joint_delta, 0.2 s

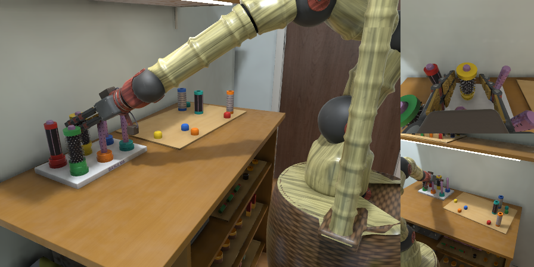R joints -37 -25 84 63 -95 22 107, 667 346 115, 86 18 -47, 21 -98 1, 64. Torso joints 20. Camera -102 790 390, 57 -74 -36, -80 -60 -1

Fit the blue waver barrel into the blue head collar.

R490463464557537512465495
